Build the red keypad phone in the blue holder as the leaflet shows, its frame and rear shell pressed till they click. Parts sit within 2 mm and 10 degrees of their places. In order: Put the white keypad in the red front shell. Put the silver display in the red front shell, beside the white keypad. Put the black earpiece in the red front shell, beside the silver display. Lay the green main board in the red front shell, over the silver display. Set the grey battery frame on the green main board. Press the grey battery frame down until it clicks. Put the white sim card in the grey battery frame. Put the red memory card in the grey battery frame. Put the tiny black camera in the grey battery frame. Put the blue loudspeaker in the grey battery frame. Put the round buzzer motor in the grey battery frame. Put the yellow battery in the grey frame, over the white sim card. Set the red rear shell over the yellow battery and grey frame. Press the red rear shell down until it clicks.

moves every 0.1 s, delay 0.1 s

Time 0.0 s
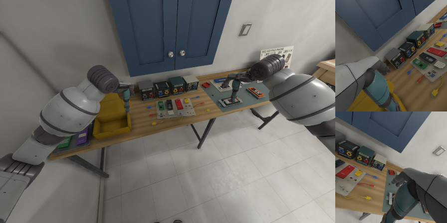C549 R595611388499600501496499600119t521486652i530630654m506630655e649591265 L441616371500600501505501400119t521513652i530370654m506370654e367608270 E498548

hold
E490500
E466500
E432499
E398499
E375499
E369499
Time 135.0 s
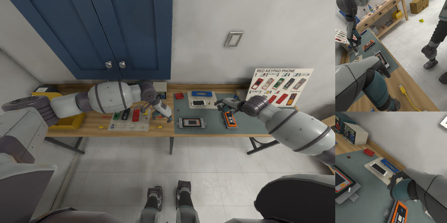C556 R597665358500600500485500599000t544596617i540636649m507550580e660592235 L488665343479598503403479511051t521491653i521393654m509446593e374589305 E502556

B497510504
B498508503
B498506502
hold
hold
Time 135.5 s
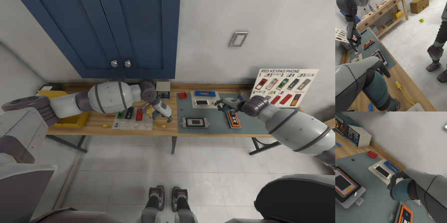C556 R597665358500600500485500599000t544596617i540636649m507550580e659592235 L488665343479598503403478511051t521491653i521393654m509446593e373589305 E502556

hold
hold
hold
hold
hold
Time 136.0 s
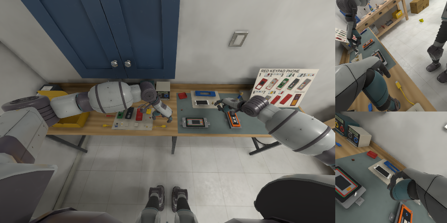C556 R596665358500600500485500599000t544596617i540636649m507550580e659592235 L488665343479598503403478511051t521491653i521393654m509446593e373589305 E502556

L493500502
L484501505
L472502510
L461503513
L452504516
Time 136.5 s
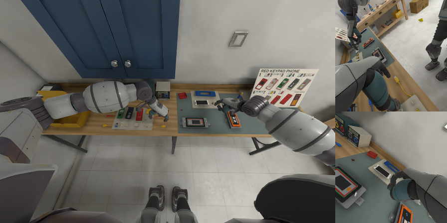C556 R596665358500600500485500599000t544596617i540636649m507550580e659592235 L480666346479598504403478511051t521491653i521393654m509446593e369588302 E502556

L447504518
L445504519e476485481
L445504519e478484482
L445504519
L445504519
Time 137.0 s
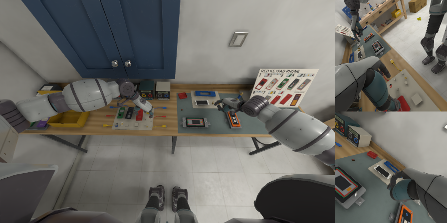C556 R596665358500600500485500599000t544596617i540636649m507550580e659592235 L453668355479598504403479511051t521491653i521393654m509446593e357581292 E502556

L444504519
L445503520
L445503520e488490489
L446504519e490491491
L448503518e492493492
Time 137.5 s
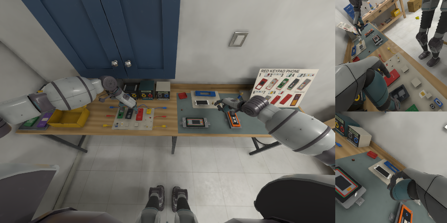C556 R596665358500600500485500599000t544596617i540636649m507550580e659592235 L425669364479598503403479511051t521491653i521393654m509446593e350577284 E502556

L453503516e495495493
L461504513
L469506510
L481509507
L490509504
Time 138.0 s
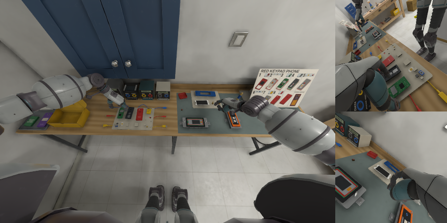C556 R597665358500600500485500599000t544596617i540636649m507550580e659592235 L405672371479598503403479511051t521491653i521393654m509446593e347575282 E502556

L498506501
hold
L500500500501500500500
hold
hold
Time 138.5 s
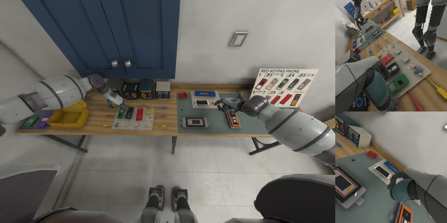C556 R596665358500600500485500599000t544596617i540636649m507550580e659592235 L403674372479598504403479511051t521491653i521393654m509446593e348576282 E502556

hold
L500506500
L500512499
L500514499
L500510500500500500500
L500505500
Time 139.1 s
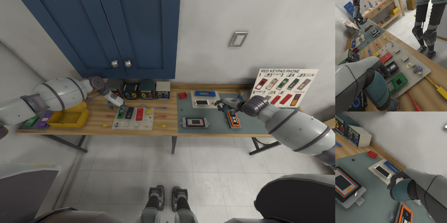C556 R596665358500600500485500599000t544596617i540636649m507550580e659592235 L403678371479598504403479511051t521491653i521393654m509446593e348577282 E502556

L501503500
L503501500
L506500499
L507500499
L507500499
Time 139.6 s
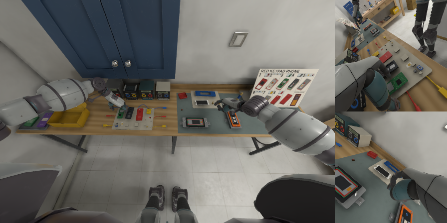C556 R596665358500600500485500599000t544596617i540636649m507550580e659592235 L404679371479598504403479511051t521491653i521393654m509446593e349578282 E502556

L504500500
hold
L499498500
L498495500
L498491500500499499500
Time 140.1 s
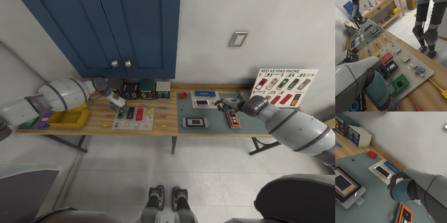C556 R596665358500600500485500599000t544596617i540636649m507550580e659592235 L406679371479598504403479511051t521491653i521393654m509446593e349579283 E502556

L499489499499498498500t500498500i500502500
L499492498497495493500t500496499i500506495e496496497
L497496499495493489500t501493493i501509489
L496500500494491487500t502490485i502509485
L497502500494491486500t502490482i503508486
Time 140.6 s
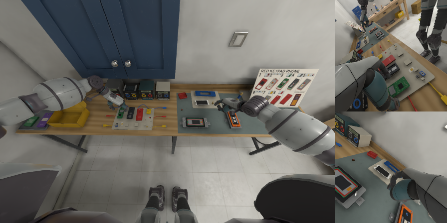C556 R596665358500600500485500599000t544596617i540636649m507550580e659592235 L405675370487599499401487506043t522486651i522401649m509446593e348577281 E502556

L498509499495492489500t501496490i502503492
L498514499497495493500t501496494i501503497
L500514499t500498498i500500501m500500499
L500511500500499499500m500500497
L501506500t500500499i500502499m499500500
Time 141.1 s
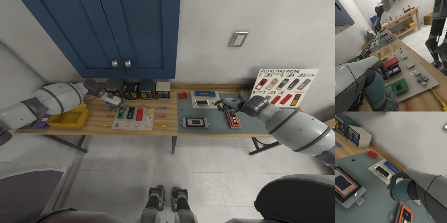C556 R596665358500600500485500599000t544596617i540636649m507550580e659592235 L405679370504600491400503495028t524475634i525409636m509446593e349582280 E502556

L500503500500500500500t500501501i500500499m500500501
Lm500500499
Lt500498500i500501500m500500501
Lt500498499m500500501
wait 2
L499507499
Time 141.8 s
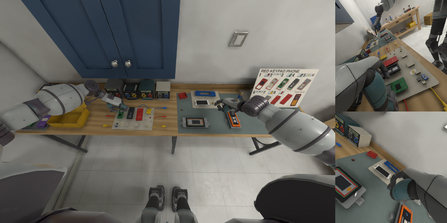C556 R596665358500600500485500599000t544596617i540636649m507550580e659592235 L405681370504600491400503495026t524474634i525410635m508446593e349583280 E502556

L499513499
L500516499
L500512500
L500507500
hold
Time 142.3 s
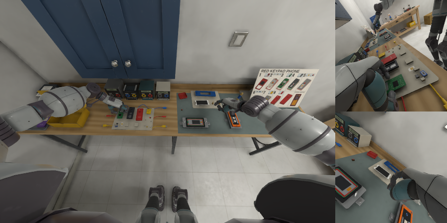C556 R596665358500600500485500599000t544596617i540636649m507550580e659592235 L405686369504600491400503495026t524474634i525410635m509446593e351585280 E502556

hold
hold
hold
Lt500497500i500504500
Lt500495500i501505500
Li501505500
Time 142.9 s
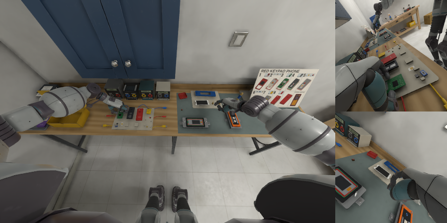C556 R596665358500600500485500599000t544596617i540636649m507550580e659592235 L405687369504600491400503495023t524472634i525413635m509446593e351586280 E502556

Lt500497500i501505500
Lt500502500i500501500
L500501500t500501499i500502499m500500498
Lm500501496
Lt500498499i500502499
Lm500500496
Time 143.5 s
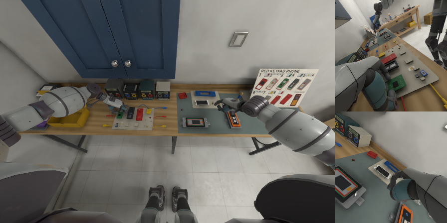C556 R596665358500600500485500599000t544596617i540636649m507550580e659592235 L405687369504600491400503495020t524471633i526416635m509446590e351586280 E502556

Lm500500497
Lm500499497
hold
hold
L500492500
L502483499e494489498
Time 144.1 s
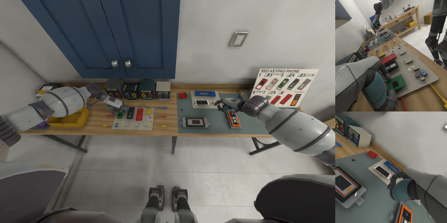C556 R596665358500600500485500599000t544596617i540636649m507550580e659592235 L405687369504600491400503495019t524470633i525416635m509445586e351586280 E502556

L510473497e491484497
L521470493
L538476487499498500500
L550485483499496500500
L557491481500494500500e498498498
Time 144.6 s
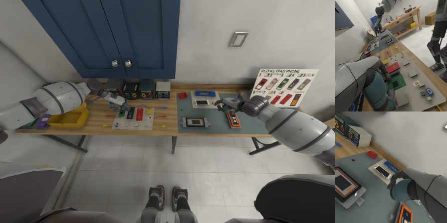C556 R596665358500600500485500599000t544596617i540636649m507550580e659592235 L416675366503600491400503493019t524470633i525416635m509445586e348580279 E502556

L557492481500493500500e499497501
L557492481500492500500
L557492481500491500500
L557492481500491500500
L557492481500491500500
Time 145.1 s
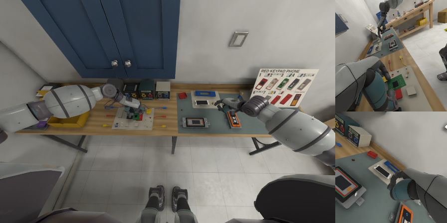C556 R596665358500600500485500599000t544596617i540636649m507550580e659592235 L445670357503600492402501480019t524470633i525416635m509445586e348579279 E502556

L557493480500491500500e510504513
L557492481500491500500
L554492482500493500500
L550493483499495500500
L542494486500496500500
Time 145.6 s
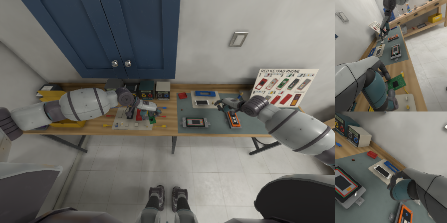C556 R596665358500600500485500599000t544596617i540636649m507550580e659592235 L473667347503600492406500466019t524470633i525416635m509445586e353583286 E502556

L534495489
L524497491500499500500
L516498495
L508499497
hold
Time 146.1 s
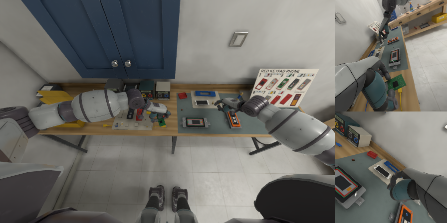C556 R596665358500600500485500599000t544596617i540636649m507550580e659592235 L487665343503600492407500463019t524470633i525416635m509445586e360589291 E502556

hold
hold
B500499500
B501498499
B502495498
B502493498
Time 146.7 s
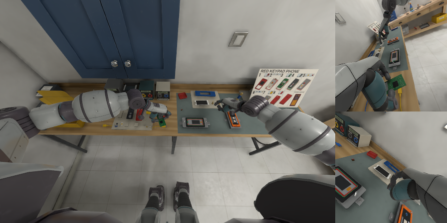C556 R597665358500600500485500599000t544596617i540636649m507550580e659592235 L488665343503600492407500463019t524470633i525416635m509445586e360589291 E502556

L501500501 B503490497
B504488496
B505485495
B505483495
B506480494
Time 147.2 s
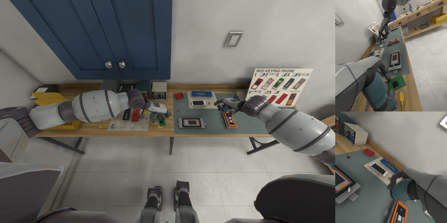C556 R597665358500600500485500599000t544596617i540636649m507550580e658592235 L488665343503600492407500463019t524470633i525416635m509445586e360589291 E502556

B507478493
B508476493
B508474492
L500500500 B508472491
B509470491
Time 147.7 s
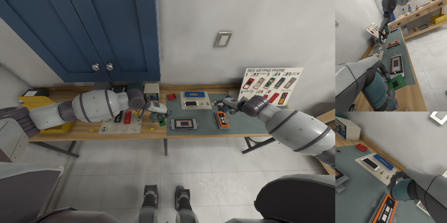C556 R597665358500600500485500599000t544596617i540636649m507550580e658592235 L488665343503600492407500463019t524470633i525416635m509445586e359589291 E502556

B510468490
B511466490
B511464489
B511463489
B511462488
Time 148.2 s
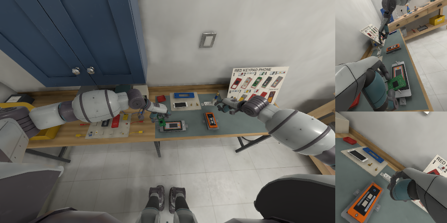C556 R597665358500600500485500599000t544596617i540636649m507550580e657592235 L488665343503600492407500463019t524470633i525416635m509445586e358589290 E502556

B512461488
B513460488
B513459487
B513458487
B513457487
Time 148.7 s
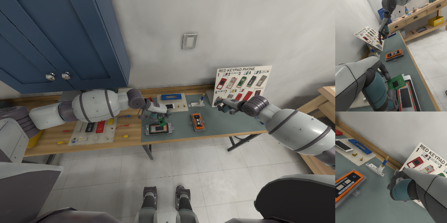C556 R597665358500600500485500599000t544596617i540636649m507550580e657592235 L488665343503600492407500463019t524470633i525416635m509445586e358589290 E502556

B513457487
B513457486
B513456486
B513456487
B513457487
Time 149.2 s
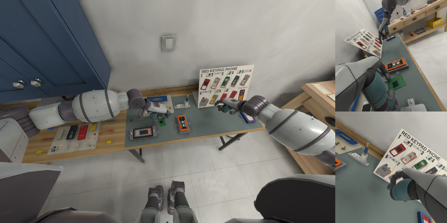C556 R597665358500600500485500599000t544596617i540636649m507550580e657592235 L488665343503600492407500463019t524470633i525416635m509445586e358589290 E502556

B513457487
B513457486
B513458487
B513459487
B512460488
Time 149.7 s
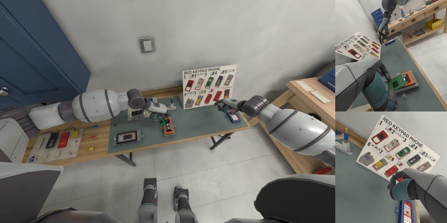C556 R596665358500600500485500599000t544596617i540636649m507550580e657592235 L487665343503600492407500463019t524470633i525416635m509445586e358589290 E502556

B512461488
B511462488
B511463489
B511465489
B511467490
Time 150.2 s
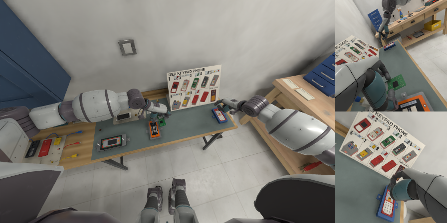C556 R596665358500600500485500599000t544596617i540636649m507550580e657592235 L487665343503600492407500463019t524470633i525416635m509445586e358589291 E502556

B510469490
B509470491
B508472491
B508474492
B508476493
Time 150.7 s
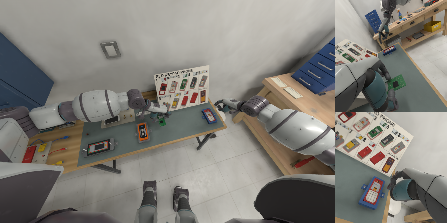C556 R596665358500600500485500599000t544596617i540636649m507550580e658592235 L487665343503600492407500463019t524470633i525416635m509445586e359589291 E502556

B507478494
B506481494
B505483494
B504486495
B504488496
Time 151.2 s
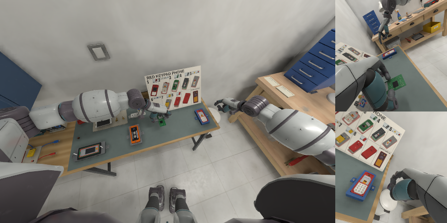C556 R596665358500600500485500599000t544596617i540636649m507550580e658592235 L487665343503600492407500463019t524470633i525416635m509445586e359589291 E502556

B503491497
B502493498
B501495499
hold
hold
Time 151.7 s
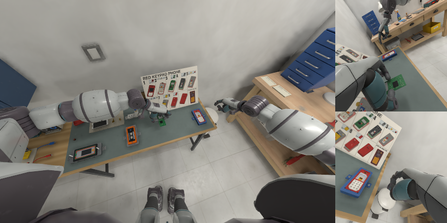C556 R596665358500600500485500599000t544596617i540636649m507550580e659592235 L487665343503600492407500463019t524470633i525416635m509445586e360589291 E502556

hold
hold
hold
hold
L508501502
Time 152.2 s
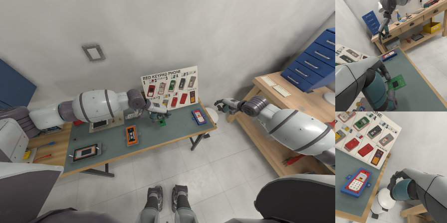C556 R596665358500600500485500599000t544596617i540636649m507550580e659592235 L487665343503600492407500463019t524470633i525416635m509445586e361589291 E502556

L516502504
L529504507
L539506511
L550507513
L555507514
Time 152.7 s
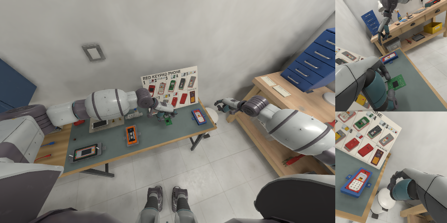C556 R597665358500600500485500599000t544596617i540636649m507550580e659592235 L500667346503600491407500463019t524470633i525416635m509445586e369594298 E502556

L557507514501501500500e549516529
L557507514e550513527
L556507515e551513525
L556508515e553514521
L556509515e554512519
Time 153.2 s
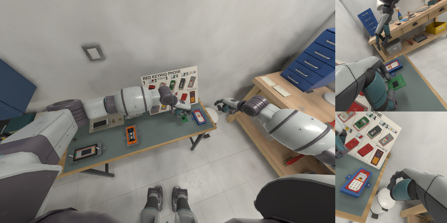C556 R596665358500600500485500599000t544596617i540636649m507550580e659592235 L529671354503600491407499464019t524470633i525416635m509445586e393602312 E502556

L557507515
L554507513
L548509511
L536513510
L524517507
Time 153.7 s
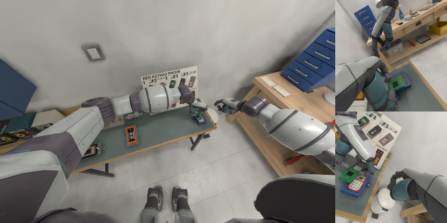C556 R596665358500600500485500599000t544596617i540636649m507550580e659592235 L555675361503600491407499464019t524470633i525416635m509445586e420607320 E502556

L511518503
L503514501
L500508500
hold
L500501500
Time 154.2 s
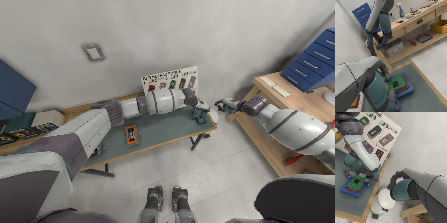C556 R596665358500600500485500599000t544596617i540636649m507550580e659592235 L560682362503600492407500464019t524470633i525416635m509445586e428610319 E502556

hold
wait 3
L500502500
L500505500
L500506500
L500504501
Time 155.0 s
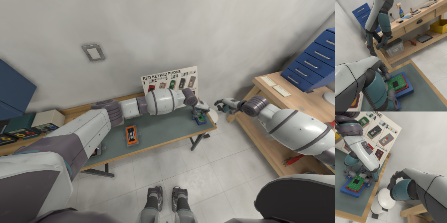C556 R596665358500600500485500599000t544596617i540636649m507550580e659592235 L560683362503600492407500464019t524470633i525416635m509445586e428611319 E502556

L500502501
hold
hold
hold
Lt499500500i500501500
Lt500501500i500499500
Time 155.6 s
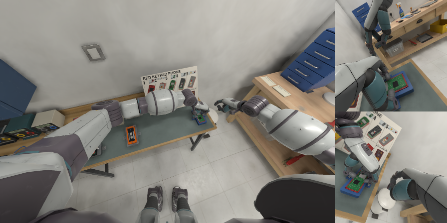C556 R596665358500600500485500599000t544596617i540636649m507550580e659592235 L560684362503600492407500464019t524470633i525416635m509445586e429611319 E502556

hold
Lt501501500i500498500
Lt500502500
Lt500504500i499496500
Lt500504500i499496500
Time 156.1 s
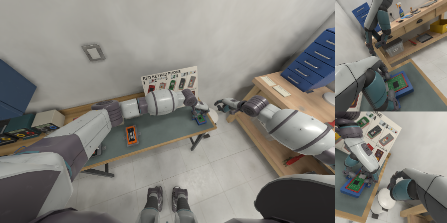C556 R596665358500600500485500599000t544596617i540636649m507550580e659592235 L560684362503600492407500464022t524472633i526415635m509445586e429611319 E502556

Lt500502500i499496500
Li499497500m500500501
Lt500498500i500499500m500500504
Lm500500505
L500500500500501500500t500499500m500500505
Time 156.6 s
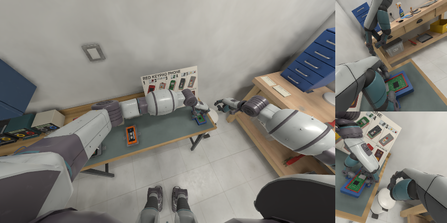C556 R596665358500600500485500599000t544596617i540636649m507550580e659592235 L560684362503600492407500464026t524474633i525410635m509445588e429611319 E502556

hold
L501500500
hold
L500496500t500499500
L500488500e497493505
L492480498
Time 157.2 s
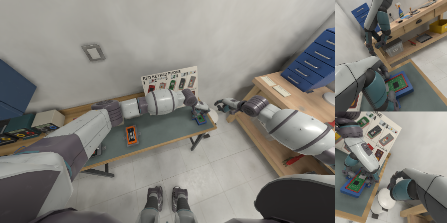C556 R596665358500600500485500599000t544596617i540636649m507550580e659592235 L560683362503600492406500465026t524474633i525410635m509445592e429611319 E502556

L479477494
L463479490500503500500t500502500i500499500m500500501
L451483488500506500500
L444488487499509500500e448484493
L442491486499511500500e448482491
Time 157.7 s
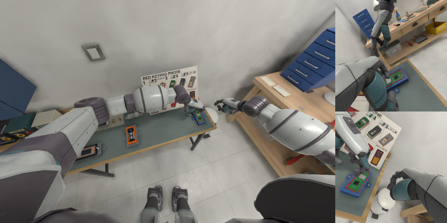C556 R596665358500600500485500599000t544596617i540636649m507550580e659592235 L544673358503600493405500470027t524475633i525409635m509445593e414606319 E502556

L442490486499513500500e450480490
L443490485498513501500
L444490486498512501500
L447491487499510500500
L454492489499508500500
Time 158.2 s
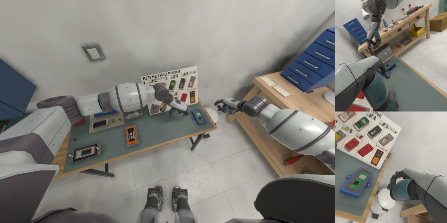C556 R596665358500600500485500599000t544596617i540636649m507550580e659592235 L516668351501600492401500490027t524475633i525409635m509445593e389597312 E502556

L462494490499505500500
L472495493499503501500
L480497495e485491493
L489498497499501500500e492493497
L495499499
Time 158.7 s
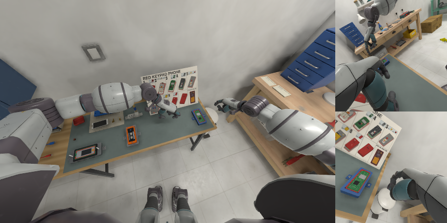C556 R596665358500600500485500599000t544596617i540636649m507550580e659592235 L500665346500600492400500497027t524475633i525409635m509445593e375592305 E502556

hold
hold
hold
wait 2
B499502501
B498505502
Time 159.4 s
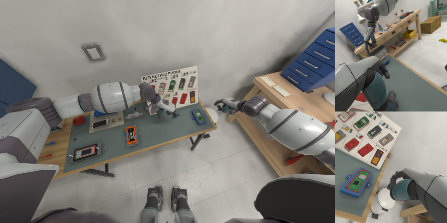C556 R596665358500600500485500599000t544596617i540636649m507550580e659592235 L499665346500600491400500497027t524475633i525409635m509445593e374591304 E502556

B498508502
B497510503
B496513504
B495515505
B494518505
